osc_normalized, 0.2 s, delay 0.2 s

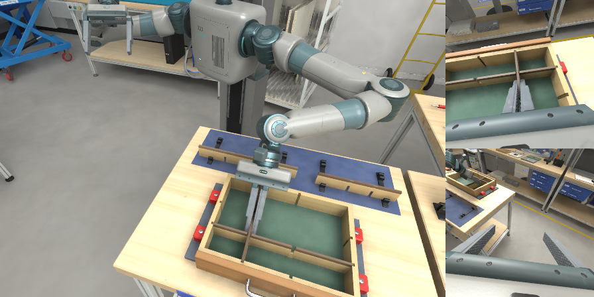R 490 -152 1150, 54 58 -61, 74 -67 2, 128. L 591 569 925, 60 26 -76, 40 -92 0, 5. Base. Camera 880 716 1495, -56 -47 -68, -66 75 2

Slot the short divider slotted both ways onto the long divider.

[0.000, 0.000, 0.000, 0.000, 0.000, 0.000, -1.00, 0.000, 0.000, 0.014, 0.000, 0.000, 0.000, 0.34, 0.000, 0.000, 0.000]
